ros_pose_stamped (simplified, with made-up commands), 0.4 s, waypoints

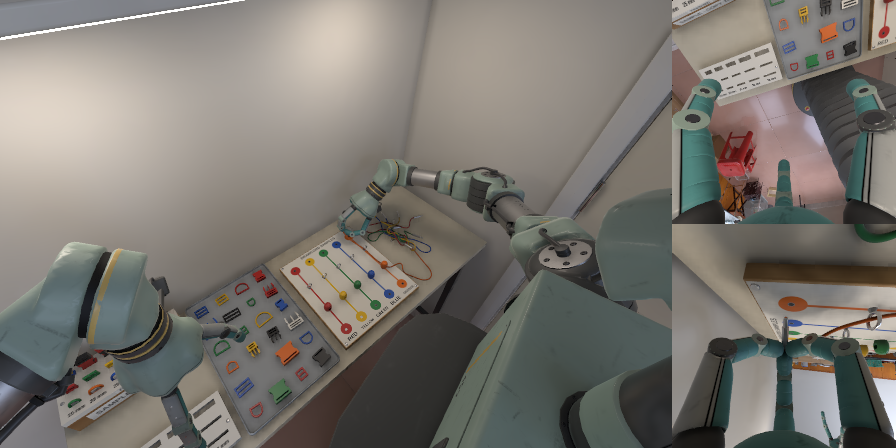R 549 -369 818, 27 67 -69, -77 59 26, 2, tips 0 -9 133, 9 6 133, -6 4 132. L 405 171 1071, 0 0 -100, 0 -100 0, 142, tips 0 82 147, 71 -41 147, -71 -41 147. Base. Camera 159 149 1537, 43 -54 -73, -78 -62 -1
right_pose: {position: {x: 0.5492, y: -0.3690, z: 0.8179}, orientation: {x: -0.363, y: 0.846, z: 0.275, w: 0.278}}
right_gripper: {position: 0.0020}
right_thumb: {thumb_x: 0.0000, thumb_y: -0.0094, thumb_z: 0.1329}
right_index: {index_x: 0.0089, index_y: 0.0058, index_z: 0.1332}
right_middle: {middle_x: -0.0059, middle_y: 0.0040, middle_z: 0.1322}
left_pose: {position: {x: 0.4048, y: 0.1705, z: 1.0705}, orientation: {x: -1.000, y: 0.000, z: 0.001, w: 0.001}}
left_gripper: {position: 0.1421}
left_thumb: {thumb_x: 0.0000, thumb_y: 0.0820, thumb_z: 0.1466}
left_index: {index_x: 0.0711, index_y: -0.0411, index_z: 0.1465}
left_middle: {middle_x: -0.0711, middle_y: -0.0410, middle_z: 0.1465}
base: {forward: 0.0000, left: 0.0000, turn_left: 0.000}

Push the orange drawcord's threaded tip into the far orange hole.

right_pose: {position: {x: 0.5514, y: -0.3668, z: 0.8095}, orientation: {x: -0.308, y: 0.853, z: 0.314, w: 0.282}}
right_gripper: {position: 0.0000}
right_thumb: {thumb_x: 0.0000, thumb_y: -0.0064, thumb_z: 0.1310}
right_index: {index_x: 0.0064, index_y: 0.0036, index_z: 0.1313}
right_middle: {middle_x: -0.0041, middle_y: 0.0029, middle_z: 0.1311}
left_pose: {position: {x: 0.4047, y: 0.1707, z: 1.0706}, orientation: {x: -1.000, y: 0.000, z: 0.001, w: 0.001}}
